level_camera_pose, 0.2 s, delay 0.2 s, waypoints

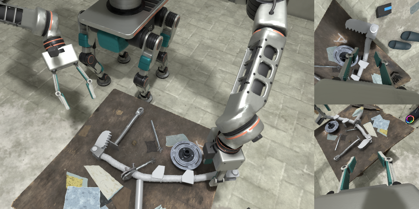R -244 622 496, 36 74 -57, -84 -1 -54, 80. L 190 676 270, -1 100 -1, 12 0 -99, 59. Camera 750, 3 79 61, 100 -4 0
R439655374536574443416499446080 L548669318499600499512500401059

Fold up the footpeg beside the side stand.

R438654375536575444416499445144 L547649318500600500513500401125
